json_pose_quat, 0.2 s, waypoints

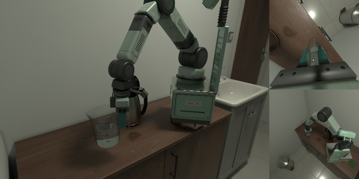R 306 363 963, 0 1 -100, -27 96 0, 26. Camera 149 985 1341, 16 -93 -34, -99 -17 0
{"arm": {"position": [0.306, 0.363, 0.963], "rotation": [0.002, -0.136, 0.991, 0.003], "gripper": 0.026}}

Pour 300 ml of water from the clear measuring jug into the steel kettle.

{"arm": {"position": [0.304, 0.354, 0.988], "rotation": [-0.006, -0.062, 0.998, 0.005], "gripper": 0.000}}
